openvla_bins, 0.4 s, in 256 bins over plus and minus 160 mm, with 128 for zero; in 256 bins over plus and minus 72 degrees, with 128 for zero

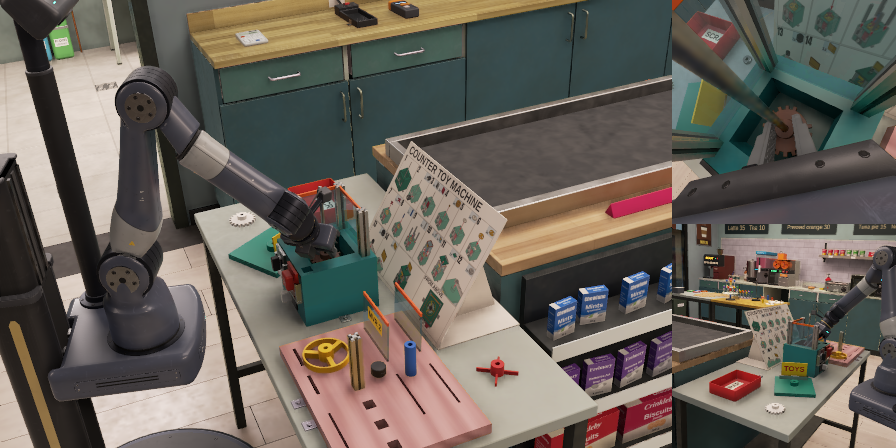R -24 58 1719, 32 35 88, 91 15 -39, 25. Base. Camera 1805, -7 -87 -50

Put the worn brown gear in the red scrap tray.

126 107 115 128 128 128 0 128 128 128
